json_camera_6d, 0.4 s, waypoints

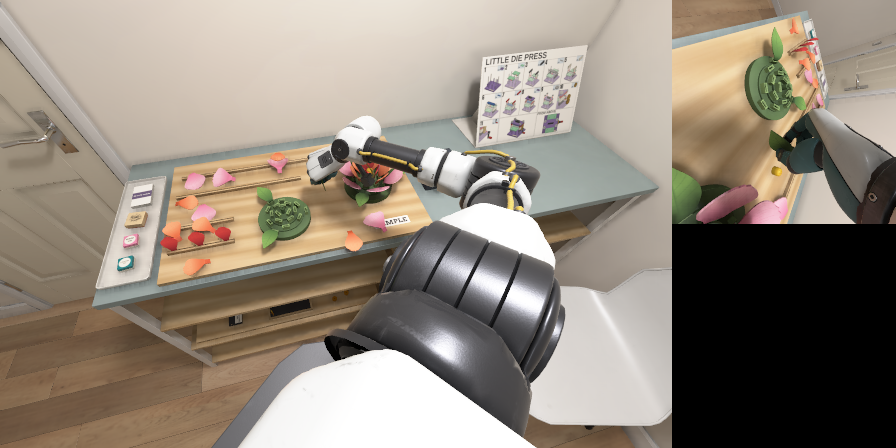R -39 -129 840, -3 16 99, -94 32 -8, 0, tips 15 44 123, 16 59 124, 7 45 64, -10 43 57, -22 41 52. Base. Head -53 53. Camera 691, 0 -60 -80
{"arm": {"position": [-0.039, -0.129, 0.840], "rotation": [0.329, 0.934, -0.138, -0.944, 0.321, -0.079], "gripper": 0.000, "thumb": [0.015, 0.044, 0.123], "index": [0.016, 0.059, 0.124], "middle": [0.007, 0.045, 0.064], "ring": [-0.010, 0.043, 0.057], "little": [-0.022, 0.041, 0.052]}, "base": [0.000, 0.000, 0.000], "head": [-0.926, 0.919]}

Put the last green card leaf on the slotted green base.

{"arm": {"position": [-0.049, -0.122, 0.833], "rotation": [0.649, 0.741, 0.169, -0.755, 0.656, 0.024], "gripper": 0.001, "thumb": [0.016, 0.047, 0.122], "index": [0.016, 0.056, 0.123], "middle": [0.007, 0.045, 0.064], "ring": [-0.010, 0.043, 0.056], "little": [-0.021, 0.041, 0.052]}, "base": [0.001, 0.000, 0.000], "head": [-0.926, 0.919]}
